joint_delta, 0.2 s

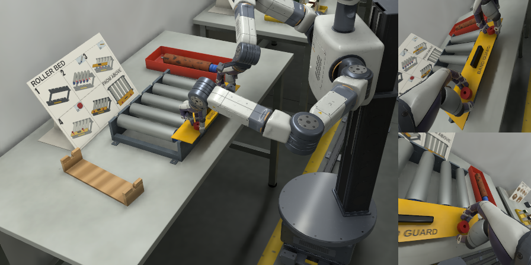R joints 121 0 -110 97 -79 101 -32, 469 12 106, 0 0 -100, 49 -87 0, 38, tips 14 20 125, 24 73 126, 6 73 126, -10 39 61, -22 39 55. L joints 90 50 -77 83 111 -74 -39, 594 218 106, 0 1 -100, -32 95 1, 38, tips 16 -20 125, 24 -73 126, 6 -73 126, -10 -40 60, -21 -39 55. Torso joints 572. Base. Camera 626 1477 1032, -2 -80 -60, -100 7 -5

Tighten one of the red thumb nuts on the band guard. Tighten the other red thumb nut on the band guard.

R505560518602385425339499t501502500i500499500m500500500r500501504l500500502 L526548461614361598819499t499499500i500500500m500500500r500501503l500500502 B500500500
